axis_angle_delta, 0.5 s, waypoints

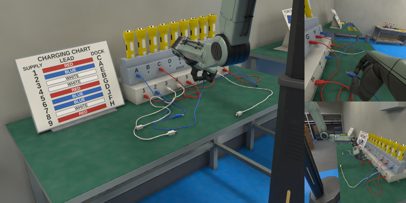R 456 -352 79, 31 -27 -91, -65 -76 0, 1, tips 23 42 128, 26 68 130, 8 54 75, -14 52 67. Base. Camera -315 828 599, 63 -67 -40, -75 -66 -7

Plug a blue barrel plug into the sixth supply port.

position: 2.9 -9.3 -4.5; rotation: -0.03 -0.03 1.00 21.6; gripper: 0.0; thumb: 0.3 1.9 -1.0; index: 0.2 -1.9 -1.2; middle: 0.0 0.0 0.0; ring: 0.0 0.0 -0.1
base: 0.0 0.0 0.0
